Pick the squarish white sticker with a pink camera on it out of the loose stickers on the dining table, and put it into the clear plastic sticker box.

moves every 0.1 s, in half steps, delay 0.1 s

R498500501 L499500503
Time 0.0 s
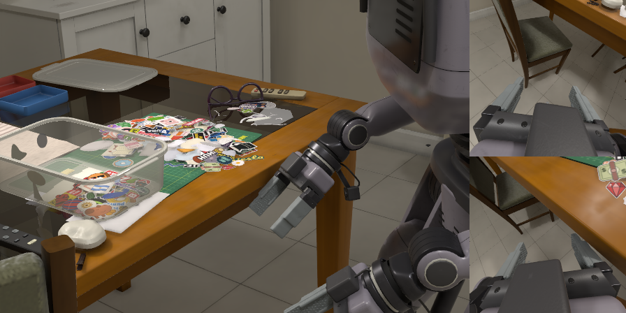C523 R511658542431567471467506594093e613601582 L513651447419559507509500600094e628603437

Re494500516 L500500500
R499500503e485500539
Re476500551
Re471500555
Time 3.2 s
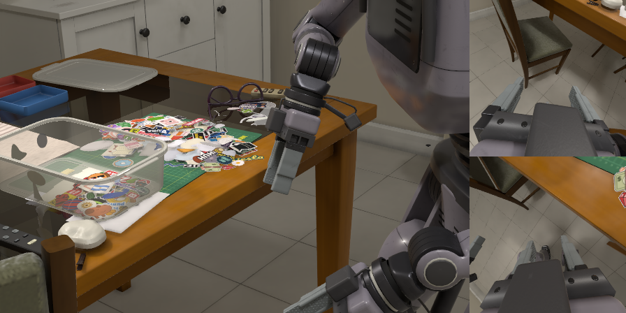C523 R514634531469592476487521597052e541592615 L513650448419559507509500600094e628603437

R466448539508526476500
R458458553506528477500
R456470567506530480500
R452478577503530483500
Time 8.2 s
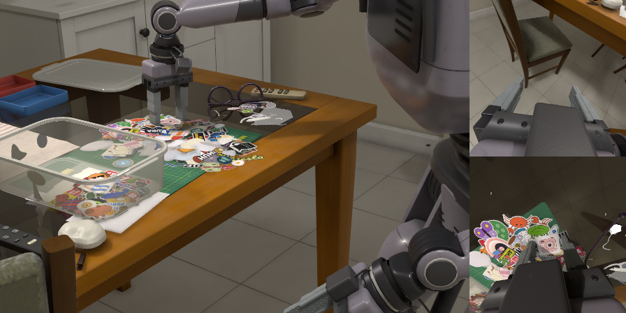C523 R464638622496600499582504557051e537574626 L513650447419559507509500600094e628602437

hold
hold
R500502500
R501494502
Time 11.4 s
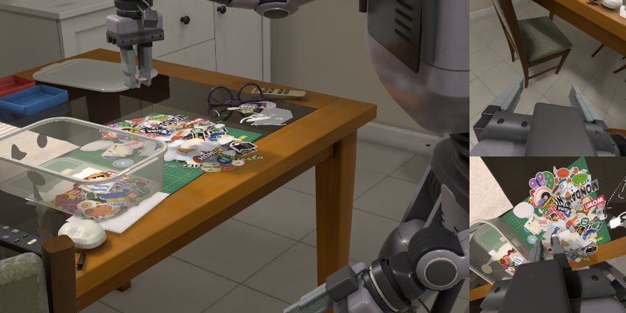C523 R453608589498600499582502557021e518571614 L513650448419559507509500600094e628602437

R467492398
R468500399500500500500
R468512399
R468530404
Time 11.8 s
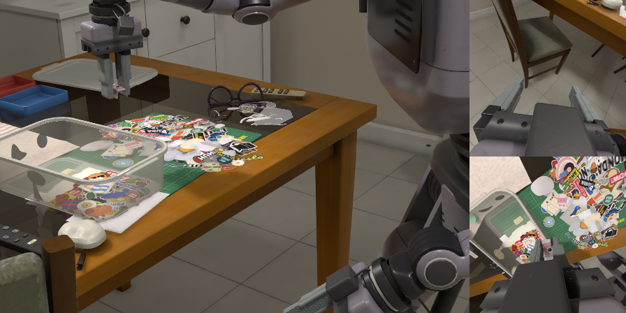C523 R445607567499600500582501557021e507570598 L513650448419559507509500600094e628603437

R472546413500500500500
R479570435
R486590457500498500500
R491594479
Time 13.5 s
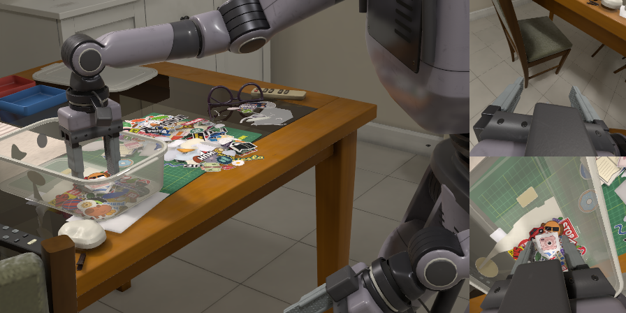C523 R438636545500600500582500558055e504577575 L513650448419559507509500600094e628603437

hold
R500484500
R500456500
R500426500e489472519
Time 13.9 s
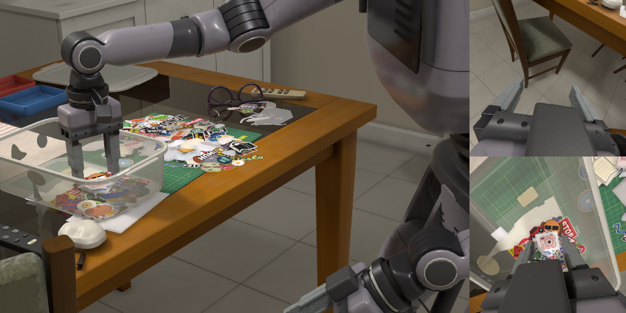C523 R438634545500600500582500558055e503577575 L513650448419559507509500600094e628603437

R501404502
R501392502
R501390502
R500416500
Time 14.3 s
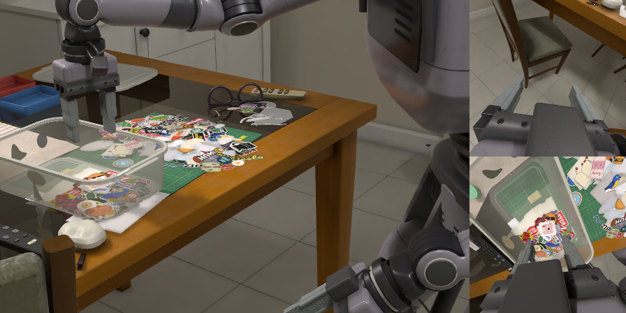C523 R438613546499600500582501558055e501570579 L513651448419559507509500600094e628602437

R500460500
hold
hold
hold
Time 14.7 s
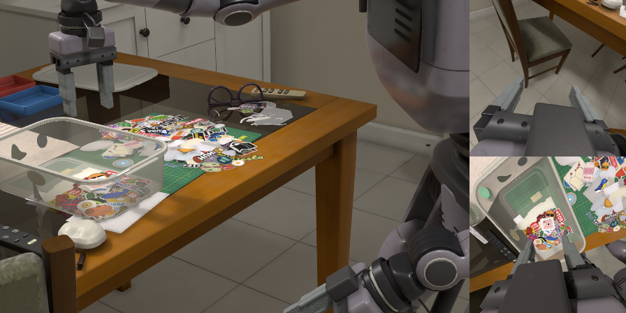C523 R438605546500600500582500558055e500566579 L513650448419559507509500600094e628602437

hold
hold
hold
hold
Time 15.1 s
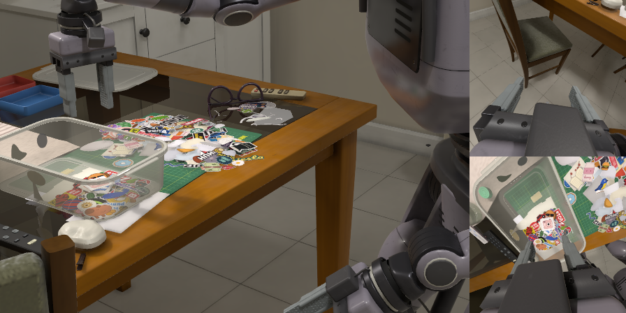C523 R438605546500600500582500558055e500566579 L513650448419559507509500600094e628602437

hold
hold
hold
hold
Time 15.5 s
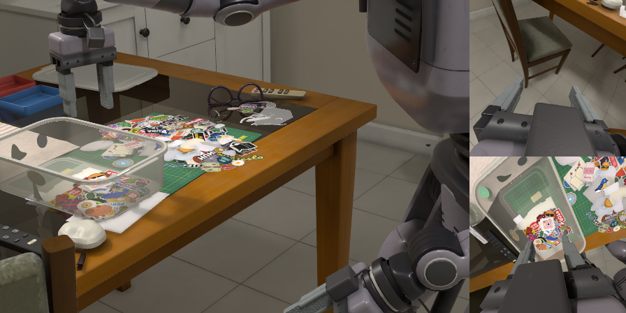C523 R438605546500600500582500558055e500566579 L513650448419559507509500600094e628602437

hold
hold
hold
hold
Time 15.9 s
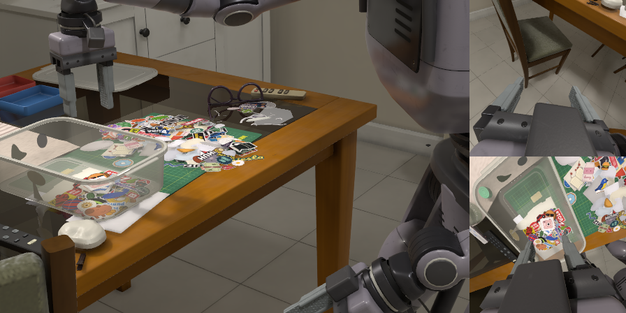C523 R438605546500600500582500558055e500566579 L513650448419559507509500600094e628602437

done
